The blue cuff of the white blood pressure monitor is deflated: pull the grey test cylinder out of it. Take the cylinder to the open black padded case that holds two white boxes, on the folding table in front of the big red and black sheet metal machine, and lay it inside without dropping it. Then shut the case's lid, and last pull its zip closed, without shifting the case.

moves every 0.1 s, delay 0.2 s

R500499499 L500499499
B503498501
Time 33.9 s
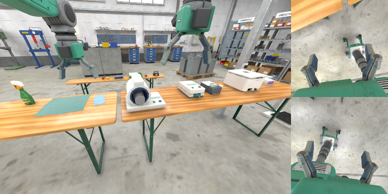C529 R530518337500600500600500507116e594471281 L430538361500600500600500508116e429472276

B511493502
B522486503
B533479505
R506501503 B541473507
B547469508
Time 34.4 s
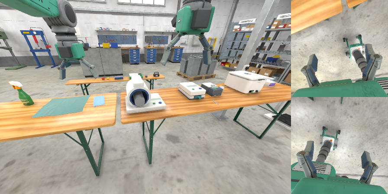C529 R531518337501600500600499507116e595471280 L431538361501600500600499508116e430472276

B552467509
B553467509
B551469508
B547472508
B540475507
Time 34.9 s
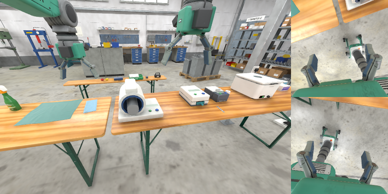C529 R531518337500600500600500507116e593471277 L431538361500600500600500508116e427472273

B531480505
B522486503
B511493502
hold
hold
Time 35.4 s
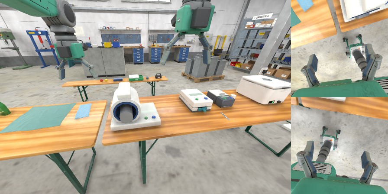C529 R530518337500600500600500507116e592471279 L430538361500600500600500508116e426472274

L497498497
hold
hold
hold
hold
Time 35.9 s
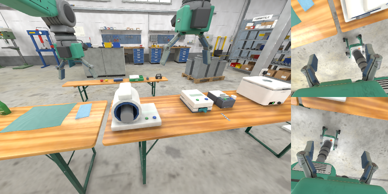C529 R530518337500600500600500507116e594471281 L430538361500600500600500508116e428472276

hold
hold
hold
Re501504506
Re504509511
Re506511514
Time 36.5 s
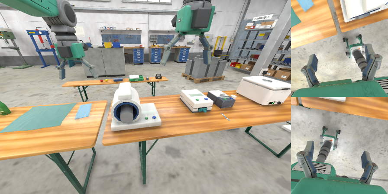C529 R530518337500600500600500507116e594471281 L430538361500600500600500508116e429472276

R495507502502500500493e504510513 L501500499
R483524506508499501500e497507511 L501502498500499500500
R474538510512499501500e491505509 L501504497
R471542511513499502500e487503509 L501504496500499500500
R470542511514499502500e484503509 L502504497
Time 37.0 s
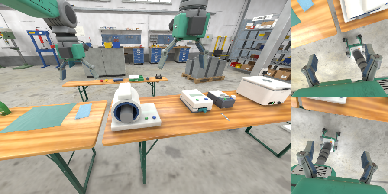C529 R527523339500600505600500508116e596475286 L430539361500600500600500508116e428472276

R471542511514499502500e480503510 L502505497500499500500
R471542512514499502500e476502510 L502505497500498500500
R471542512514499502500e472502509 L502504497
R472542511514498502500e467503509 L502504497
R472541511514498502500e462503507 L502505497501499500500
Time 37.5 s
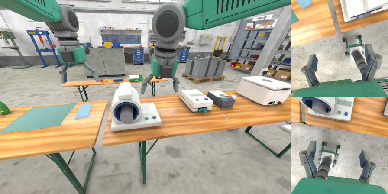C529 R511547346497596529600500510109e586476290 L432542360500600499599500510116e430472276

R471542512514499502500e455505506 L502504497
R471542511514499502500e449508505 L502504497500499500500
R472542511514498502500e446511503 L502504497500499500500
R472541512514498502500e443516503 L503505497500498500500
R473541512514499502500e450527511 L503504497
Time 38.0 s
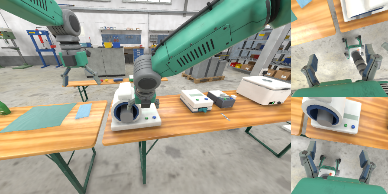C529 R496571353494585552599500512109e563478294 L433545359500600500599500512116e431471275

R473541512514499502500e468541525 L502504497500499500500
R473542512514499502500e481554536 L503505498500499500500
R472541513514499503500e487563538 L504504498500499500500
R478532510512499502500e490555528 L504503498
R490516503507499501500e496531514
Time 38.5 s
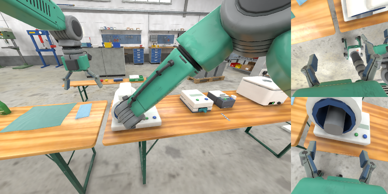C529 R481595359490570571599499514109e542495303 L434548358500600500599500515116e432472275

hold
hold
R501498500
hold
hold
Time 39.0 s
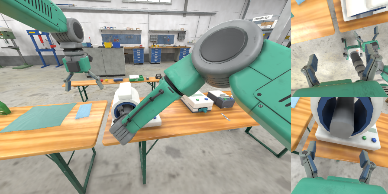C529 R475604362488562578599500515109e540509310 L435550358500600500599500515116e433471275

R501498499 L502497498
hold
hold
hold
R499502511e503511506
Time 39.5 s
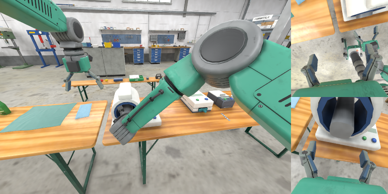C529 R475604362488562578599500515109e540510310 L435549358500600500599500515116e433471275

R496505523e508524513
R496507529e507526513
R497506527
R498503521501499501500
R498501515
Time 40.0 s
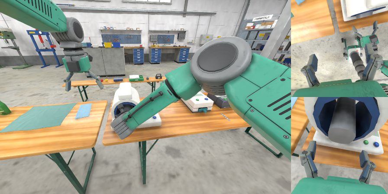C529 R473606370488562578599499515109e542517314 L435549358500600500599500515116e433471275

R498498513
R499498511500500500500
R500498506
hold
R501498499
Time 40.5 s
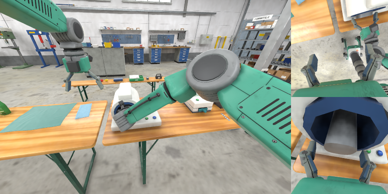C529 R471608380488562578599500516109e541521315 L435550358500600500599500515116e433471275

R501498499500500500460
R501498499500500500460
R501498499500500500460
hold
R501499499500500500460
R501499499500500500460
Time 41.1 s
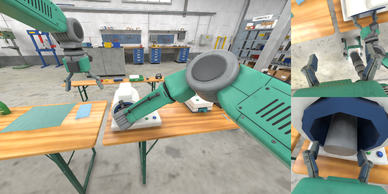C529 R471607380488562578599500516087e541521315 L435549358500600500599500515116e433471275

R501499498500500500490
R502498493500500500490
R503497485500500500490 L504500499
R504497477 L519508502
R505497472 L536518507
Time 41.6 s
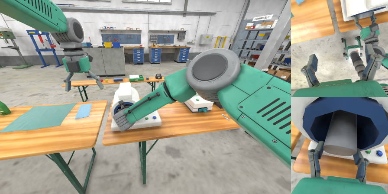C529 R472607378488562578599500516078e541521314 L435550358500600500599500515116e433471275

R507497469 L544522509
R507497468 L544523509500499500500
R506497468e502496499 L542524508
R505498468e501496499 L541526508e513523520
R506498468 L537530507e504524522
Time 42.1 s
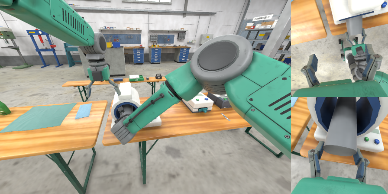C529 R474607363487562578599500516078e542515313 L454561362500600499599500516116e443477281

R505498468 L531534506e503525522
R505498468 L523538504e501525522
R506498468 L517540503e499525520
R506498468e499500500 L510542501e501525518
R505498470e505509506 L506543500
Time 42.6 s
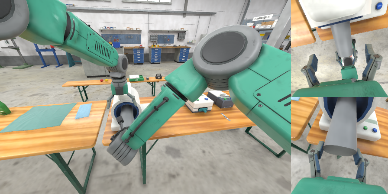C529 R477607346487562578599500516078e541511311 L471580366500600499599500516116e447489291

R503498482e506510507 L504540499
R502499494 L503537499e496524515
L501530499e493522513
L500523499e497518510
L501512499
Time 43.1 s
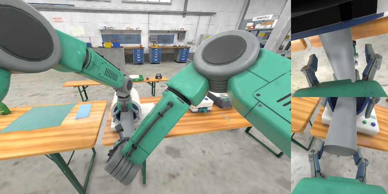C529 R478607336487562578599500517078e542513312 L473603367500600499599500516116e447501299

hold
hold
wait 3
R501497499
hold
R501497499
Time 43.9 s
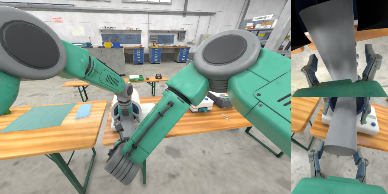C529 R478607336487562577599500516078e542513312 L474608367500600500599500516116e447505301

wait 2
L500498499500500500460
L500498499500500500460
L500499498500500500460
L501499498
L501498499501500500460
L501498499501500500460
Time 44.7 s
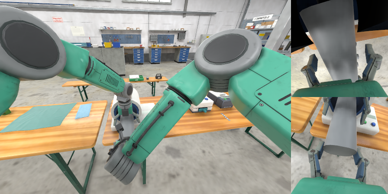C529 R478606336487562577599500517078e542512312 L473608367500600500599500516115e447505301

R501498498501501501500 L500498499500500500490
L500498499500500500490
L500498499500500500490
hold
R501498498500500500538
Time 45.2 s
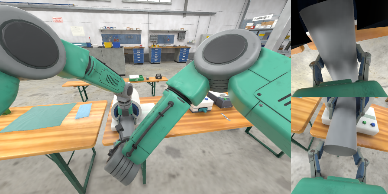C529 R478606336487561578599500516078e542513312 L473608367500600500599500516079e447504301

hold
hold
hold
L501498498
hold
R503499489
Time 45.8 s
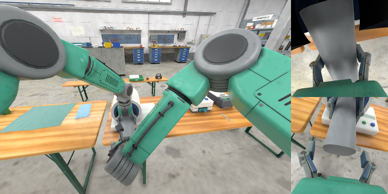C529 R479606336487561578599500516116e542512312 L473608367500600501599500516079e447504301

R507499471499500500500
R518496469496500499500
R534493484490500498500
R546490498485501498500
R550490505484501498500
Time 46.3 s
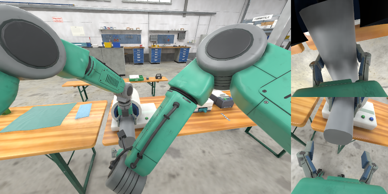C529 R484606326488565575599499517116e542511311 L474608367500600501599500516079e447504301

R550488506484500498500e569483500 L502497494
R549485506483500497500e569484494 L503496483
R547481505484501497500 L505494472
R544476504485501498500 L506492463
R541472503486501498500 L507492457
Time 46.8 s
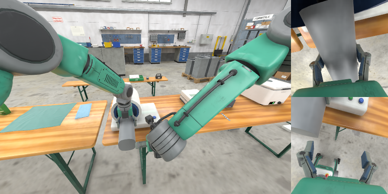C529 R510599329492585552599500516116e575500311 L474608362500600501599500516079e447502299

R538467503487502498500e551490477 L507491455e501478484
R535464503488502498500e547495477 L503487457e493478485
R532462503488502498500e541497478 L496481461e490476482
R531460503489502498500e536500479 L487472469499501500500e485474481
R531459502489502498500e531502481 L477463482499502500500e476475481
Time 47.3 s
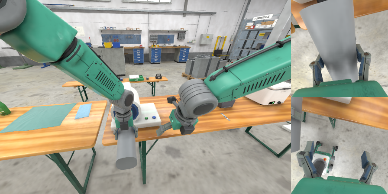C529 R531583331495595530599501514116e605492299 L477603340500600501599500516079e448488290

R531460502489503498500e526503483 L471458493499503500500
R531461503488503498500e521503485 L468457496499503500500
R531461503488502497500e516501487 L469457496499502500500
R531460502489502497500e512501489 L469457496500502500500
R524468501492502498500e508501493 L469457496500503500500
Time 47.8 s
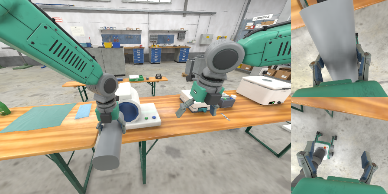C529 R549562333498600510600501509116e622493288 L464584332500600500599500511079e435473277

R512484500496501499500 L469457495
L476467496499502500500
R499498499 L487483498
hold
hold
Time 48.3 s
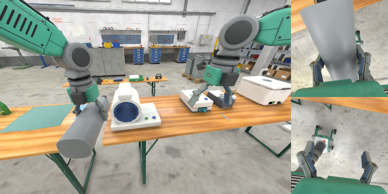C529 R557552334499600500600501508116e626493284 L450565331500600500600500507079e421465265

hold
hold
hold
R498498498 L498497499
L497497499
hold
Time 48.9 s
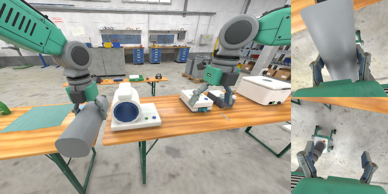C529 R557552334500600500600500507116e626493284 L450565331500600500600500507079e421465265

R498498499
hold
hold
R499496498 L500495498
R499492498e499493502 L500490498e501494502
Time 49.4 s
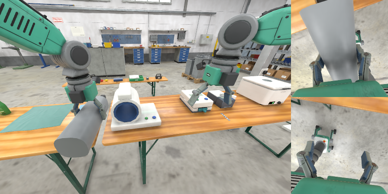C529 R557552334500600500600500507116e626493284 L449565331500600500600500507079e420465264

R500486499e499487503 L499485499e501488503
R499482499e499483503 L499481499e500483503
R499479498e498481502 L499478498e500482502
R499474498e498479501 L499473499e500480500
R499473498e498479501 L499472498e499480500
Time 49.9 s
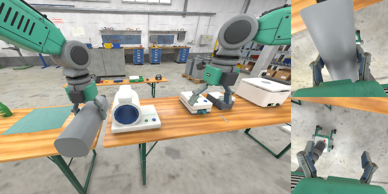C529 R557552334500600500600500507116e626494284 L449565331500600500600500507079e420466264

R499476499e498480502 L499476498e499481502
R499479499e498481503 L499478499e500481503
R499477499e498480502 L499477499e500481503
R500478498e498480502 L499477499e500481503
R500478498e498480502 L499477498e500481503
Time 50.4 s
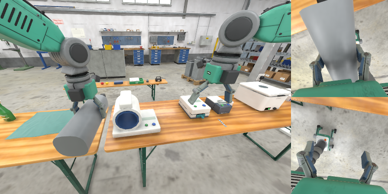C529 R557551334500600500600500508116e626493284 L449563331500600500600500507079e420466263

R499479498e498480503 L499478498e500481503
R499478499e498480503 L499477499e500481503
R499477499e498480503 L499476499e500481502
R499478498e498480503 L499477498e500481502
R499478498e498480502 L499477498e500481503
